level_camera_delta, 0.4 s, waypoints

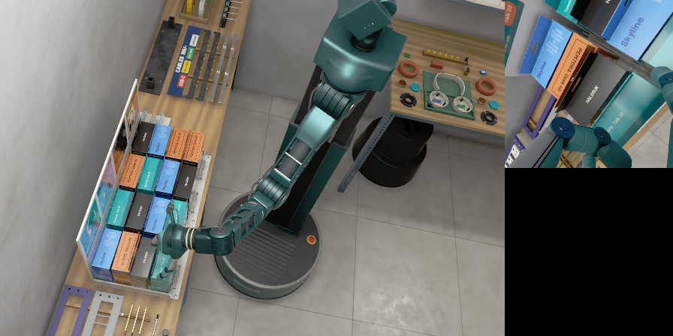R -76 1380 527, -53 85 8, 84 53 -14, 111, tips 0 28 102, 71 41 153, -71 41 153. Base. Camera 1594, 13 85 51, 99 -15 0

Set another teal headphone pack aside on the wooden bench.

R512481623500500500499t500499499i501500500m500500500 B500500500
